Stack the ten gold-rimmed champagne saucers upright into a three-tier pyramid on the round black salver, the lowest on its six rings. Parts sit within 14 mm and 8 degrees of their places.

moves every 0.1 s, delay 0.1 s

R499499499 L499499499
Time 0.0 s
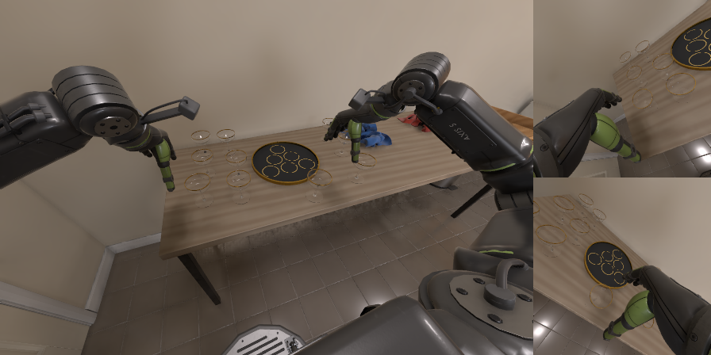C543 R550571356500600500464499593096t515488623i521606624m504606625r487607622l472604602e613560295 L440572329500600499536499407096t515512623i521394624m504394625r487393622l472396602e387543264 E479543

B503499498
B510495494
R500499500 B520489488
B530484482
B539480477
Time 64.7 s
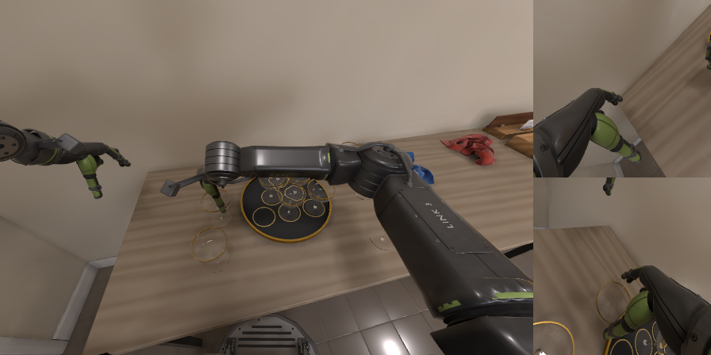C545 R459605332500600501442499581096t515489623i524605624m506606625r490540566l479539560e551560311 L394587332500600500500500400096t515512623i524395624m507394625r490460566l479460559e365553239 E500545

R501513499
R501509499
R502505499
hold
hold
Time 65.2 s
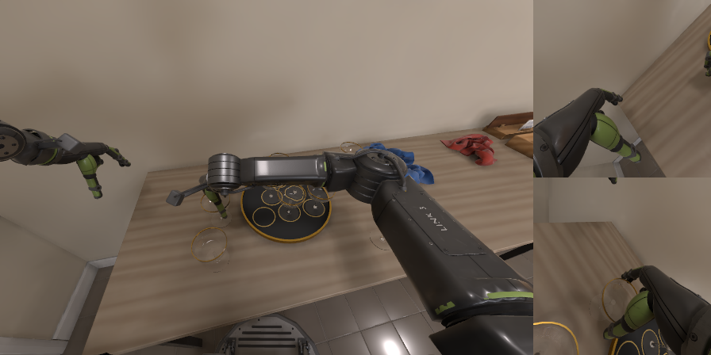C545 R459611332500600500441499581096t515489623i524605624m506606625r490540566l479539560e551564311 L394587332500600500500500400096t515512623i524395624m507394625r490460566l479460559e365553239 E500545

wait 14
Rt500512501i500491501m500493500
Rt500517501i500485501m500488500
R500500499t500515501i500487500m500488500
Rt500506500i500502500m500488500
Rt500505501i499498501m500501500
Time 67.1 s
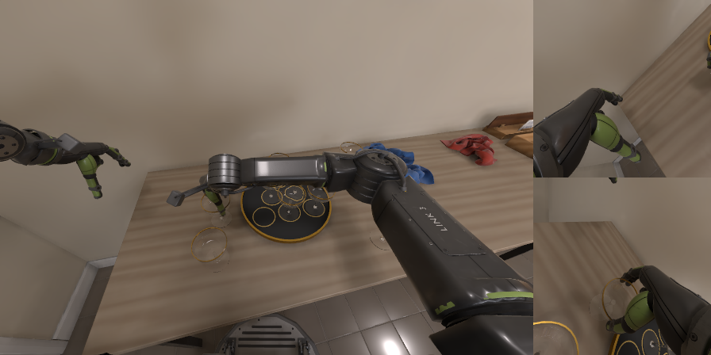C545 R459612332500600501442499581078t515501624i524595625m506595625r490540566l479539560e551564311 L394587332500600500500500400096t515512623i524395624m507394625r490460566l479460559e365553239 E500545

Rt501511501i499494501m500499500r500500498l500500498
Rt501516501i499489501m500496500r500500497
R502499499t501516500m500494500l501500497
R502494499r500500497
R501487499t500515500i499490501m500494500r500500497l501501497
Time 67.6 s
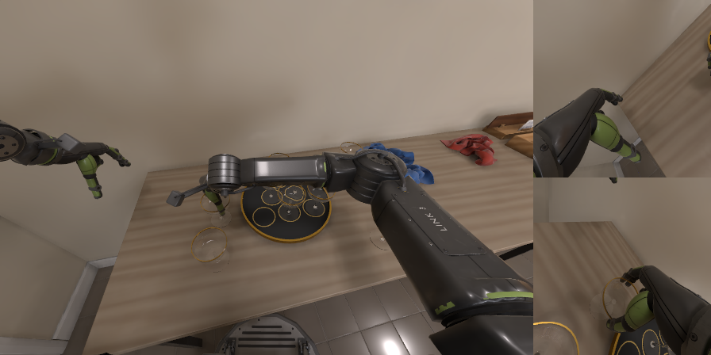C545 R459612332500600500442500581076t515504625i524595625m506594625r490540563l479539557e551564311 L394587332500600500500500400096t515512623i524395624m507394625r490460566l479460559e365553239 E500545

R501476500500499500500
R503466499r500500497l500500498
R507457499500498500500l500500498
R512453499500498500500r500501497l500500498e509480500
R523458500500498500500e518483500
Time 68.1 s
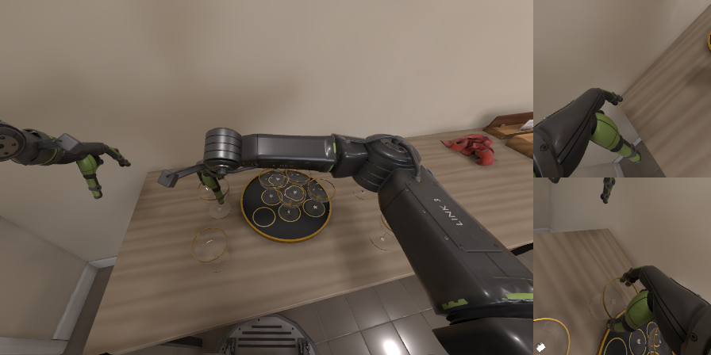C545 R461595332500600500440500580076t515504625i524595625m506594625r490540559l479540554e552556312 L394587332500600500500500400096t515512623i524395624m507394625r490460566l479460559e365553239 E500545

R534471500500498500500r500501498l500501498 L502498499e500498500
R541493500500498500500
R544518499499497500500
R542525500500497500500r500501499l500501499
R539530499500498500500
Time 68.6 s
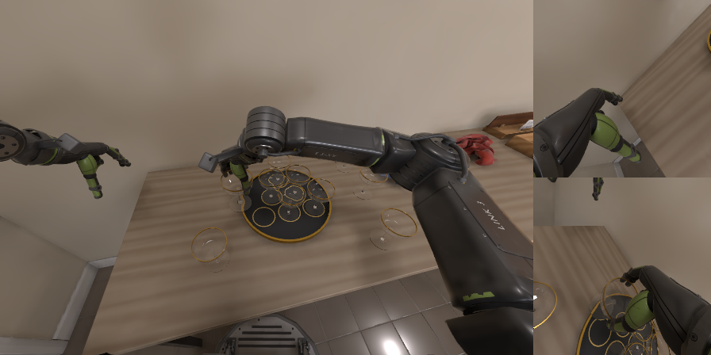C545 R480591333500600500436500577076t515504625i524595625m506594625r490541557l478541552e570554310 L394587332500600500500500400096t515512623i524395624m507394625r490460566l479460559e365553239 E500545

R531529498500498500500
R524525499r499502499
R515518499
R509512499
R504507499
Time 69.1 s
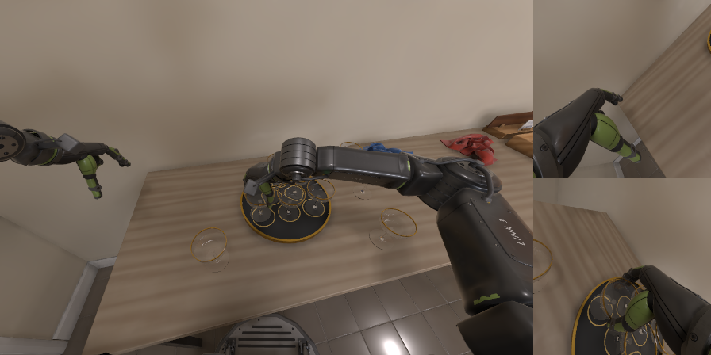C545 R493605333500600500435499576076t515504625i524595625m506594625r490543555l478542551e585563305 L394587332500600500500500400096t515512623i524395624m507394625r490460566l479460559e365553239 E500545

R502503500
R502501499
hold
hold
hold
R501501500
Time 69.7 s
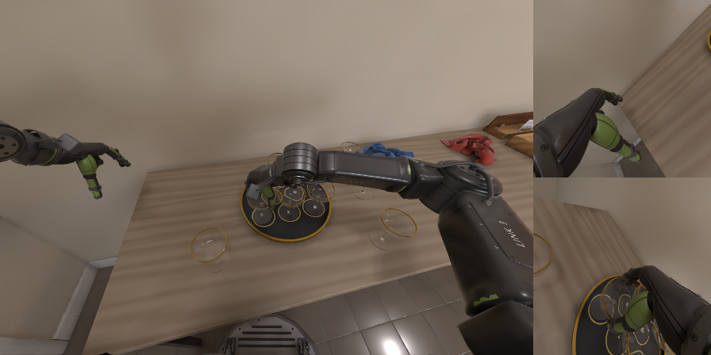C545 R494607333500600500435500576076t515504625i524595625m506594625r490543555l478542551e586565304 L394587332500600500500500400096t515512623i524395624m507394625r490460566l479460559e365553239 E500545

R501505500
R502506499
R502506499
R502505499
R501503499
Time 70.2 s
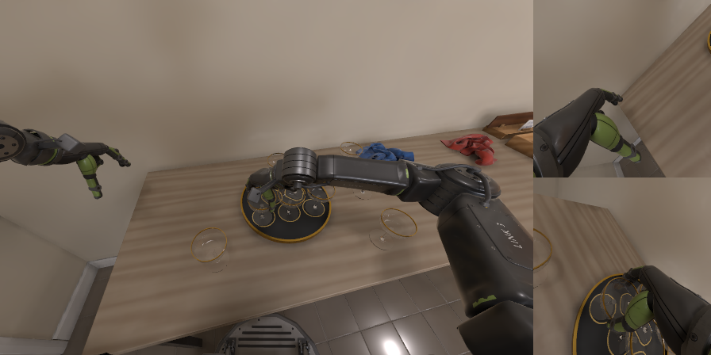C545 R494610333500600500435500576076t515504625i524595625m506594625r490543555l478542551e587566303 L394587332500600500500500400096t515512623i524395624m507394625r490460566l479460559e365553239 E500545

R501502499
R501502499
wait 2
Rt501507500i499495501m500497500
R501501499t499500500i500499500m500499500
Rt500498500i500502500m500502500
R501499499t500496500i500504500m500505500
R502493499t500489499i500507500m500511500r500499502l500499501
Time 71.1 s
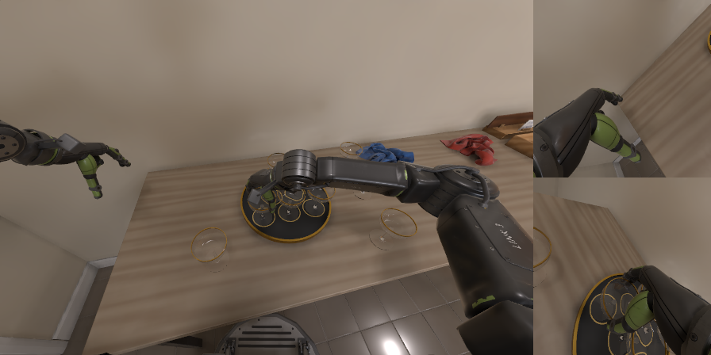C545 R494611333500600500435500576080t514501624i524597625m506595625r490543555l478542551e587567303 L394587332500600500500500400096t515512623i524395624m507394625r490460566l479460559e365553239 E500545

R500486498t500487499i499507500r501496504l501497503
R495478492t501491499i500506499r500499505l500499504
R487474485i500502500r500499503l501499503
R478480475r500500506l500501504
R470488466l501499504
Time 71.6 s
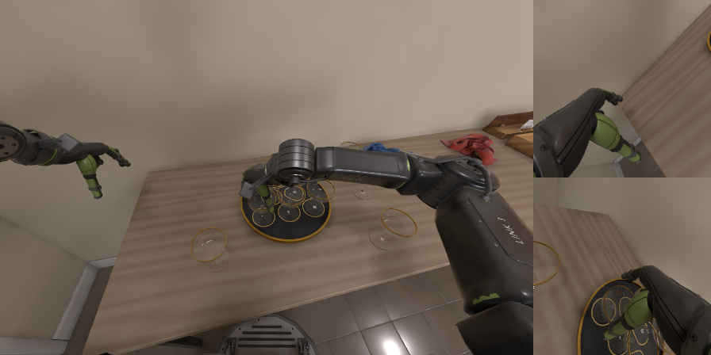C545 R490602329500600500435499576096t515488623i524606624m506606625r490541561l478540555e584563305 L394587332500600500500500400096t515512623i524395624m507394625r490460566l479460559e364553239 E500545

R467495463m501500500r500500504l501499504
R468500463r500500502
R467502462
R468503463
R473503469
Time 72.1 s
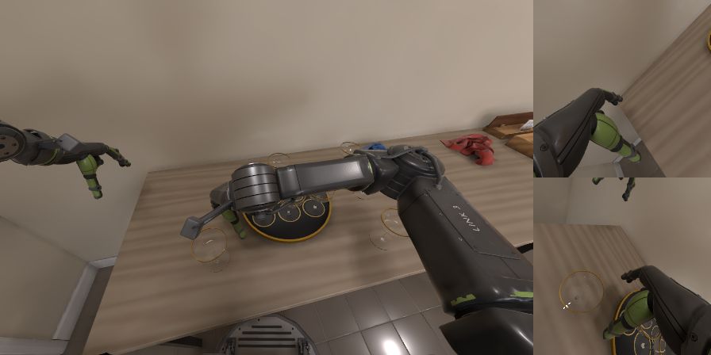C545 R472601309500600500435500576096t515488623i524604625m507606625r490540566l479539559e565561311 L394587332500600500500500400096t515512623i524395624m507394625r490460566l479460559e365553239 E500545

R478504474
R485503482
R492502489
R496502494
R498501496
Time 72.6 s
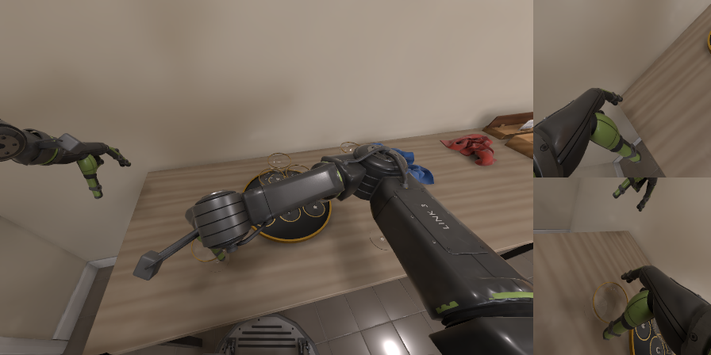C545 R463603299500600500435500576096t515488623i524604625m507606625r490540566l479539559e550561311 L394587332500600500500500400096t515512623i524395624m507394625r490460566l479460559e365553239 E500545

hold
hold
R501500499
hold
hold
hold
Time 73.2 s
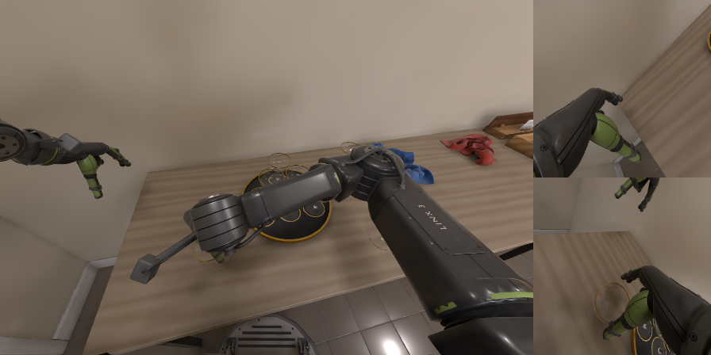C545 R462604298500600500435500576096t515488623i524604625m507606625r490540566l479539559e549562311 L394587332500600500500500400096t515512623i524395624m507394625r490460566l479460559e365553239 E500545

R501504499
R501509499
R500513499
R500514499
R501513499
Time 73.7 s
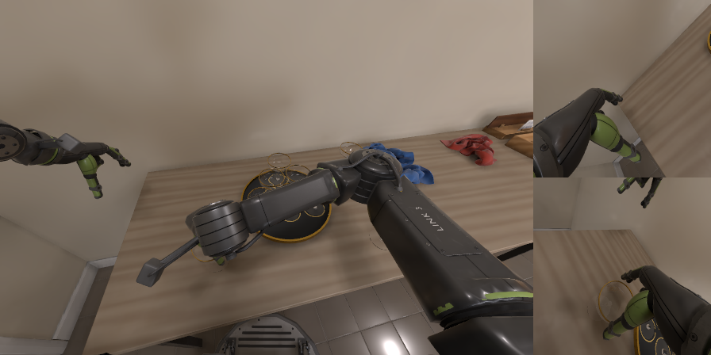C545 R462608298500600500435500576096t515488623i524604625m507606625r490540566l479539559e549564311 L394587332500600500500500400096t515512623i524395624m507394625r490460566l479460559e365553239 E500545

R501509499
hold
hold
hold
R501499499t500511501i500488500m500488500
R501500499
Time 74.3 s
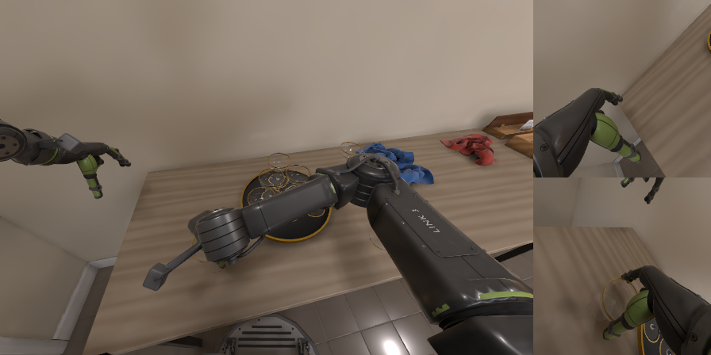C545 R462612298500600500435500576096t515488623i524604625m507606625r490540566l479539559e549566311 L394587332500600500500500400096t515512623i524395624m507394625r490460566l479460559e365553239 E500545

Rt499513501i500489500m500489500
Rt499511500m500489500
Rt500504501i500499501m500498500
Rt501508502i499496501m500496500r500500497l500500498
Rt501513502i499494501m499494500l501500497
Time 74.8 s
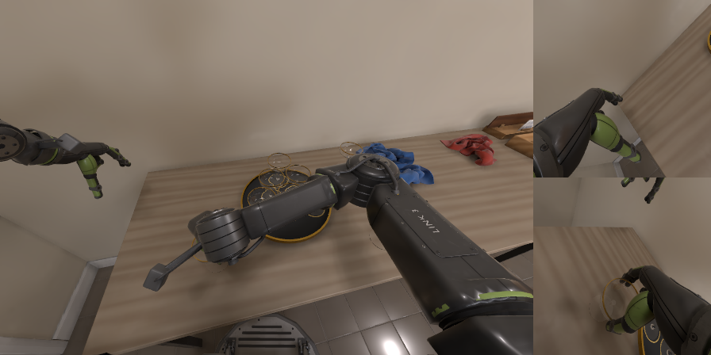C545 R462612298500600500435500576079t515500624i524592626m507594626r490540566l479539559e549566311 L394587332500600500500500400096t515512623i524395624m507394625r490460566l479460559e365553239 E500545

Rt501514501r500500497
R501494500r500500497l501501497
R501486500i500493500r500500497
R503474501500502500500m500493499r500500497l500500498
R505464502500503500500t500511500r500500497l500500498e497483501
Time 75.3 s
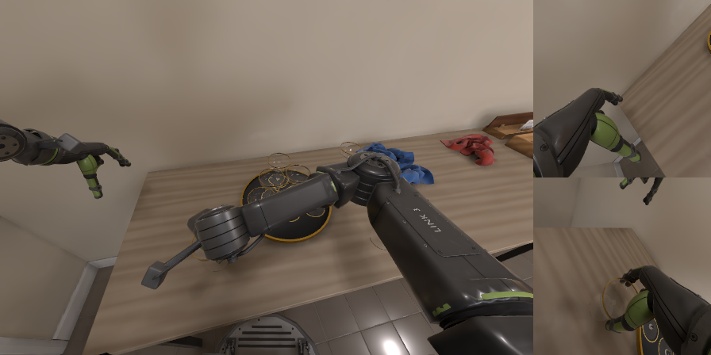C545 R462609298500600500435500576077t516501625i523593626m506595626r490540561l479540555e549564311 L394587332500600500500500400096t515512623i524395624m507394625r490460566l479460559e365553239 E500545

R509456507500505500500
R514453513500506500500t499512501r500501497l500501498
R521456520500507500500
R527462526500508500500
R533472531500508500500r499501499l500501499
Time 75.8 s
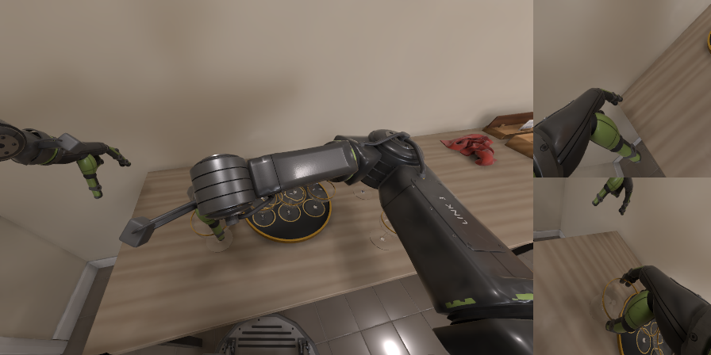C545 R468587304500600500442500582078t515500625i523592625m506594625r490541557l479540552e554552312 L394587332500600500500500400096t515512623i524395624m507394625r490460566l479460559e365553239 E500545

R536481535501508500500e533495496
R538489537501508500500e534502495 Le500500499
R538494537500508499500r500502499
R538496537500507500500
R538499537500507500500
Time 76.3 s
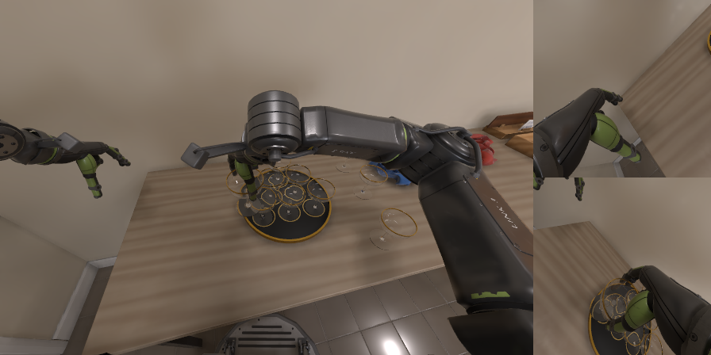C545 R487578324500600500455500590078t515500625i523592625m506594625r490542556l478541551e572550309 L394587332500600500500500400096t515512623i524395624m507394625r490460566l479460559e365553239 E500545

R534500532500506500500
R529500527500504500500
R520500519501503500500
R513501512
R507501506
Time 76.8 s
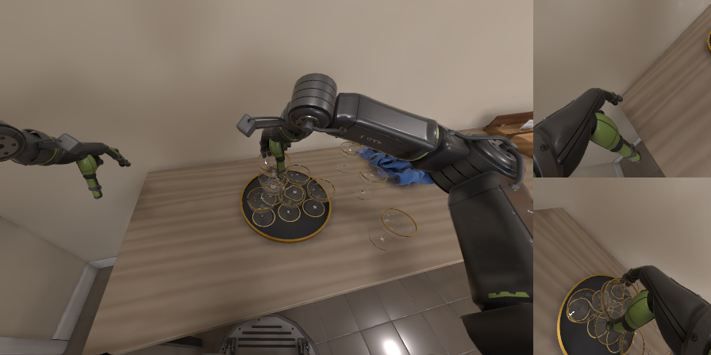C545 R503579340500600500464500593078t515500625i523592625m506594625r490543556l478541551e585552305 L394587332500600500500500400096t515512623i524395624m507394625r490460566l479460559e364553239 E500545

R505501502
R503500500
hold
hold
R500503500
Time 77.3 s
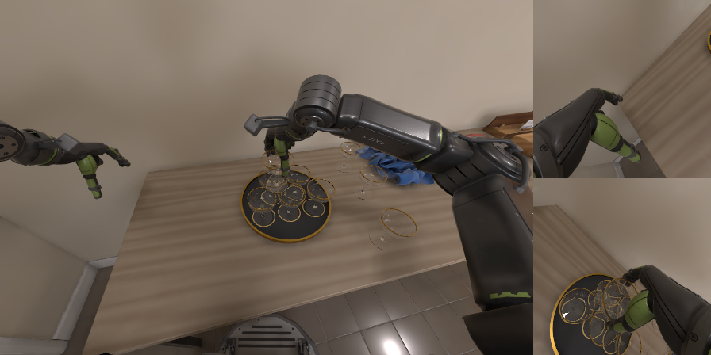C545 R505579342500600501465499594078t515500625i523592625m506594625r490543556l478541551e587553304 L394587332500600500500500400096t515512623i524395624m507394625r490460566l479460559e365553239 E500545

R501507500
R501507500
R501506499
R501504499t501512501m501493500
R501502499
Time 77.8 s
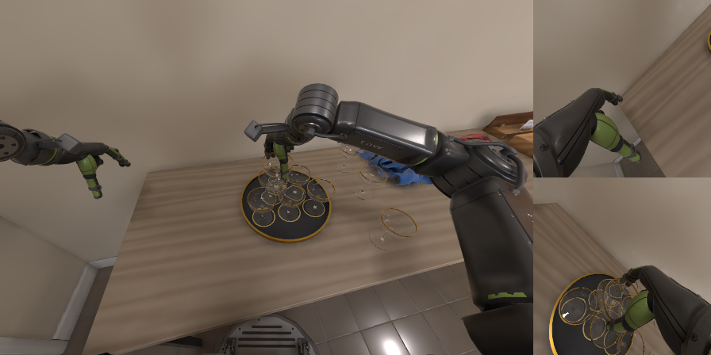C545 R505583343500600501465499594078t515500625i523592625m506594625r490543556l478541551e587555304 L394587332500600500500500400096t515512623i524395624m507394625r490460566l479460559e365553239 E500545

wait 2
Rt501506500i500497500m500497500
Rt499500500i499500500m499500500
Rt500498500i500502500m500502500
R501498499t500496500i500504500m500504500
R501492499t500490499i500512499m500511500r500499502l500499502
R503485499t500490498r500496503l501497503
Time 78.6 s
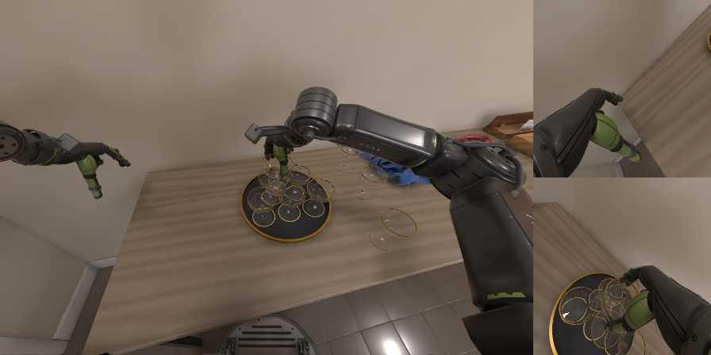C545 R505584343500600501465499594083t515497625i523594625m507597625r490543556l478541551e587555304 L394587332500600500500500400096t515512623i524395624m507394625r490460566l479460559e365553239 E500545

R511478501500501500500t500494499m500506500r500499505l500498505
R521475504500502500500r500499503l500499503
R535485506500504500500r500500502l500500502
R546497509500506500500r500501504l501500502
R550507510500506500500r500501504
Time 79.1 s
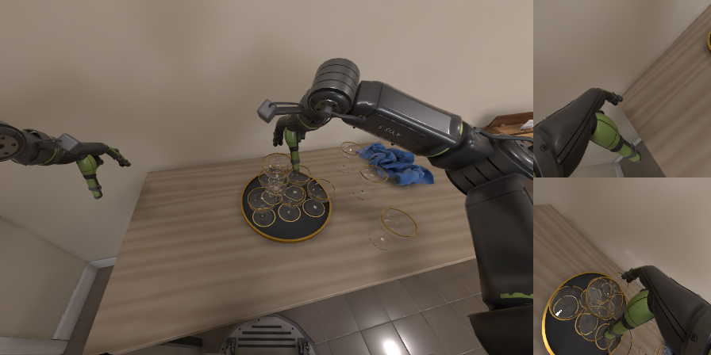C545 R514574345500600501468499595096t515489623i523605624m507606625r490541561l478539556e592551302 L394587332500600500500500400096t515512623i524395624m507394625r490460566l479460559e365553239 E500545

R550512510500507500500l501500502
R548515509500508500500r500499502l500500502
R547516509500508500500
R547517509500507500500
R548518509500508500500
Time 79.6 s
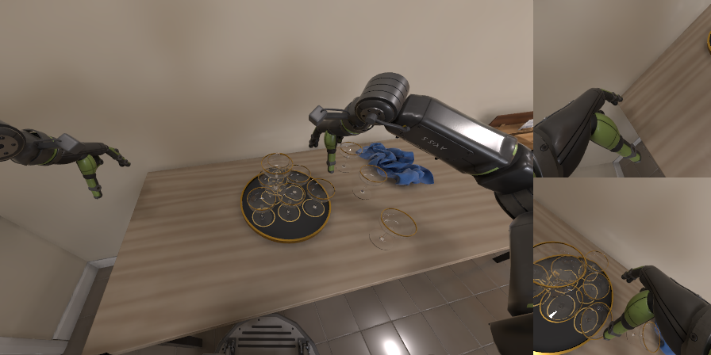C545 R540581351500600500481500598096t515488623i523605624m507606625r490541566l479539559e608556289 L394587332500600500500500400096t515512623i524395624m507394625r490460566l479460559e364553239 E500545

R548518509500508500500
R547518509500508500500
R546518510500508500500
R547518510501507500500
R546518509501507500500
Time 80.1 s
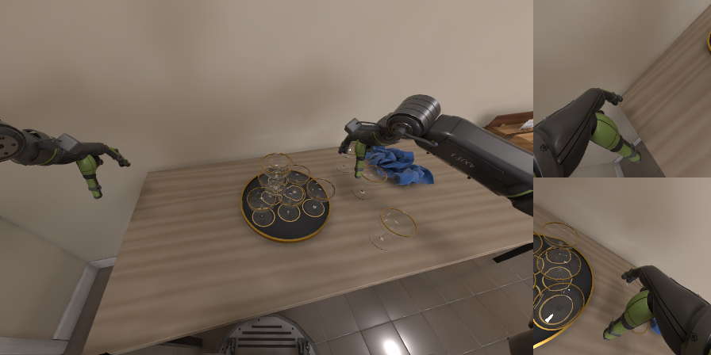C545 R565592356500600500496500600096t515488623i523605624m507606625r490541566l478539559e618560277 L394587332500600500500500400096t515512623i524395624m507394625r490460566l479460559e364553239 E500545

R545518508500507500500
R539516507500505500500
R532513506500503500500
R522510504501502500500
R513506502
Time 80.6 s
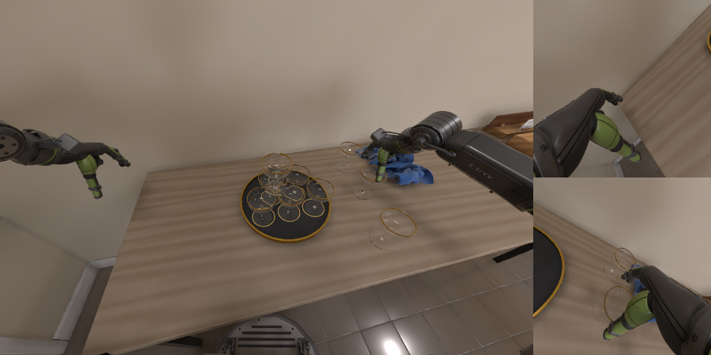C545 R588601361500600500506500600096t515488623i523605624m507606625r490541566l478539559e622562270 L394587332500600500500500400096t515512623i524395624m507394625r490460566l479460559e364553239 E500545

R507503501500501499500
R503501500
hold
hold
R500499499
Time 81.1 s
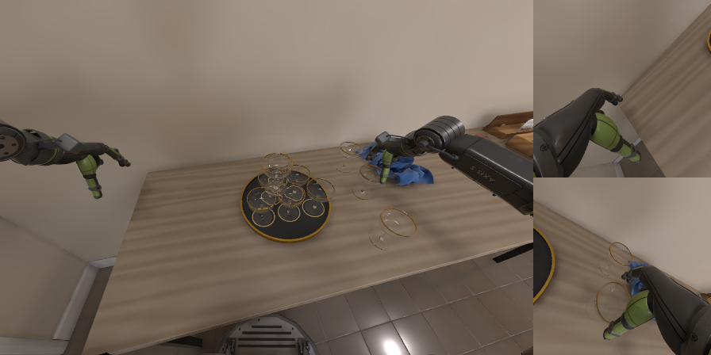C545 R592604362500600500507500600096t515488623i523605624m507606625r490541566l478539559e623563269 L394587332500600500500500400096t515512623i524395624m507394625r490460566l479460559e364553239 E500545

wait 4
R499499499
hold
R500499499
hold
hold
R501504499
R501509500
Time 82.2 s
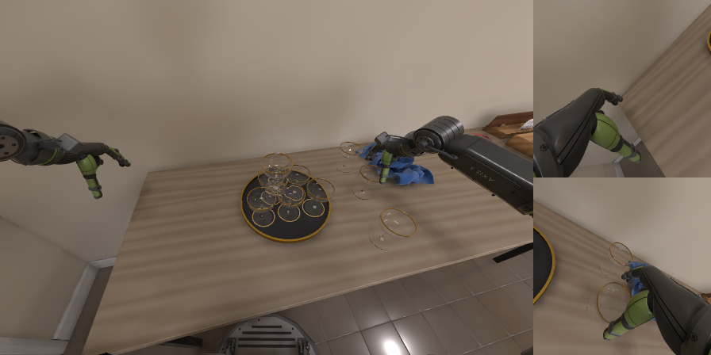C545 R592604362500600500507500600096t515488623i523605624m507606625r490541566l478539559e623563269 L394587332500600500500500400096t515512623i524395624m507394625r490460566l479460559e364553239 E500545

R501513500
R500514499
R500511499
R500507499
R500504499
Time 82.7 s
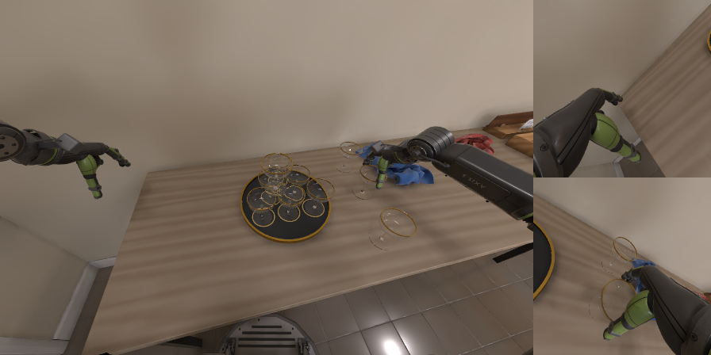C545 R592611363500600500507500600096t515488623i523605624m507606625r490541566l478539559e623565269 L394587332500600500500500400096t515512623i524395624m507394625r490460566l479460559e364553239 E500545

hold
hold
hold
Rt500511501i500485501m500488500
R500499499
Rt500513500i500487500m500488500
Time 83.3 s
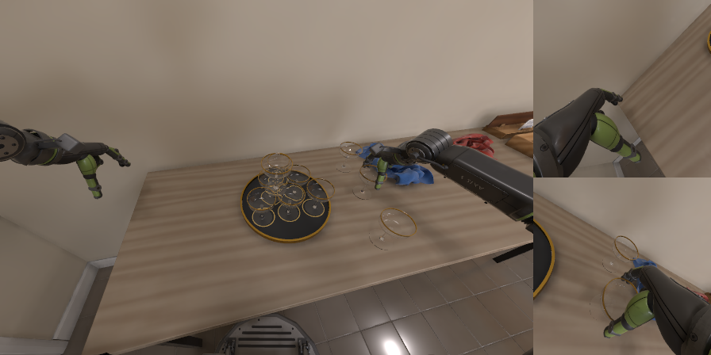C545 R592612363500600500507500600088t515495624i523596626m507599625r490541566l478539559e623565269 L394587332500600500500500400096t515512623i524395624m507394625r490460566l479460559e364553239 E500545

Rt500508500i500504500m500489500
R501499499t500504501i500498500m500499500
Rt500508502i500493501m500498500r500500497l501501498
Rt500513502i500491501m500496500
Ri500494501r500500497l501501497
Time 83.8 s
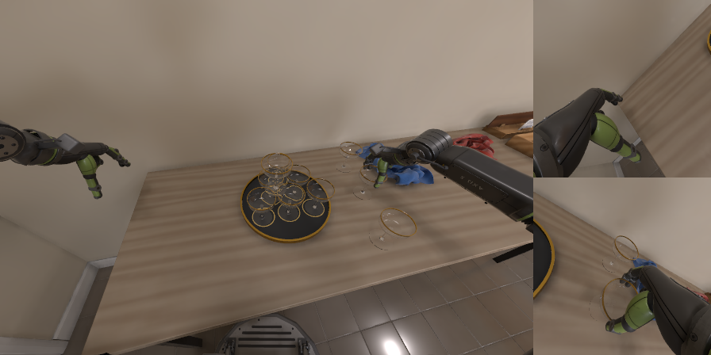C545 R592612363500600500507500600077t515500625i524592625m507593625r490541564l479539558e623565269 L394587332500600500500500400096t515512623i524395624m507394625r490460566l479460559e364553239 E500545

R500494499t501514500i499492500m500493499r500500497
R499487498500499500500i499491500l500500498
R498476499501498500500r500500497l500500498
R495467499500496500500l500500498
R489459500500494500500r500501497l500501498
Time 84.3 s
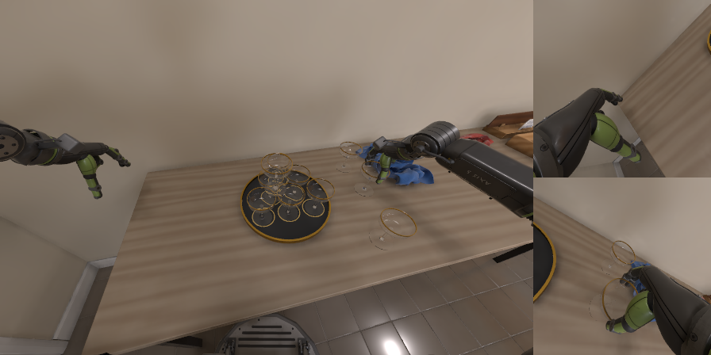C545 R591605362500600501505499600076t515501624i524592625m507592625r490541560l479540555e623564269 L394587332500600500500500400096t515512623i524395624m507394625r490460566l479460559e364553239 E500545

R481456500500492500500
R472458501500491500500r500501498l500501498
R465463501500490500500
R459471501500489500500r499501498l500501498
R455478501500489500500
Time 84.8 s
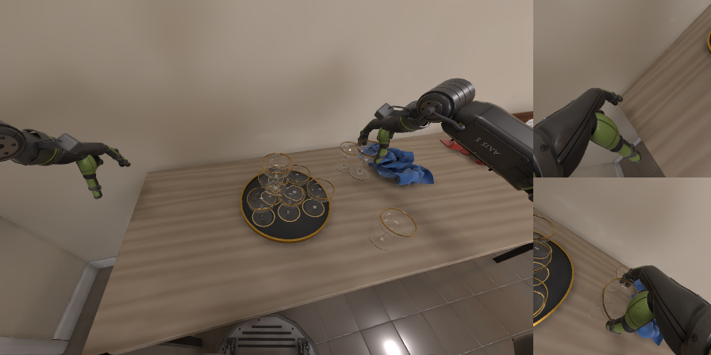C545 R577584363500600500489500599076t515501624i524592625m507592625r490542557l478541552e619558276 L394587332500600500500500400096t515512623i524395624m507394625r490460566l479460559e364553239 E500545

R452485501500489500500
R451489501500489501500
R449494501500489501500
R450496501500490500500
R450498501500490500500
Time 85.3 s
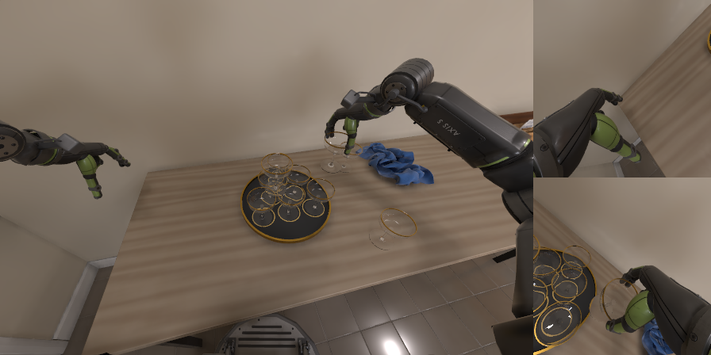C545 R550578364500600500468500595076t515501624i524592625m507592625r490542556l478542551e609556289 L394587332500600500500500400096t515512623i524395624m507394625r490460566l479460559e364553239 E500545

R450498501501490501500
R450499501501491501500
R452499501500491500500
R459500500500493500500
R467500500500495501500
